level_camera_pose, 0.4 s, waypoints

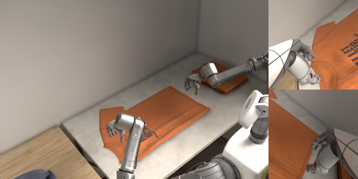R 288 1091 1408, -1 100 1, -62 -1 78, 54, tips 13 16 134, 25 86 135, 6 86 135, -11 86 132. L -180 1089 1038, -1 100 1, 62 2 -79, 54, tips 13 -16 134, 25 -86 135, 7 -86 135, -11 -86 131. Base. Camera 1195, -5 60 80, 100 8 0
R572773602499600501438499578054t500500500i500500500m500500500r500500500 L455772510499600501562502421054t500500500i500500500m500500500r500500500 B500500500

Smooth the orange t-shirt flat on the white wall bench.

R557778621499600501438499578054t500500499m500499500 L440778529499600502562502421054m500499500r500499500
